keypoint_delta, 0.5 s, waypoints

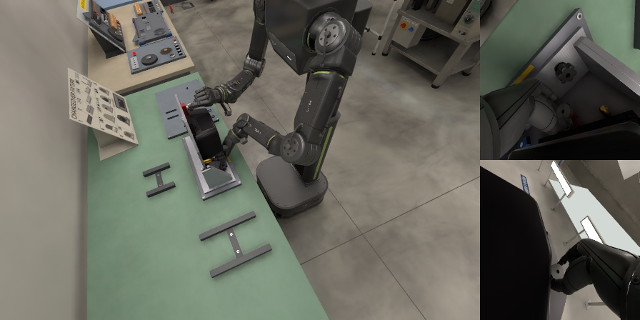R -231 525 610, -93 0 -38, 26 -72 -64, 15, tips 13 20 104, 12 58 105, 6 38 53, -9 36 47, -18 35 43. L -203 741 545, -92 -7 -38, 4 -99 9, 14, tips 14 -21 104, 13 -57 105, 6 -38 53, -8 -35 47, -18 -35 43. Base. Camera 1701, -9 82 57, 99 11 0

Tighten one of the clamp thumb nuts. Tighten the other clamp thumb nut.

R502498500496492513507510487t500495500i500505500m500500499r500500500l500500500 L502500501506496485494503514t500504500i499497500m500500500r500501500l500501502 B500500500
